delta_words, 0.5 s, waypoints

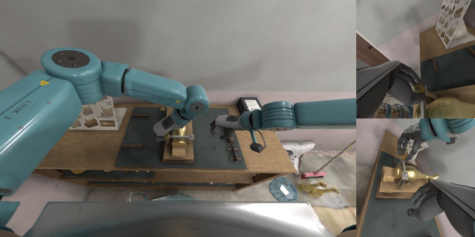R 172 440 253, 0 100 0, -76 -1 65, 16, tips 16 31 124, 24 62 125, 7 62 125. L -51 433 251, 0 99 17, 90 -8 43, 28, tips 16 -25 125, 24 -67 125, 6 -69 125. Base. Head 0 52. Camera 642, 0 79 61, 100 0 0

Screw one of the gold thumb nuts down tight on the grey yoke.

R right 0 open 1t500499500i500500500m500500500 L left 1 down 1 ccw 57 tipright 10 open 4t499501500i500497500m500498500 B500500500
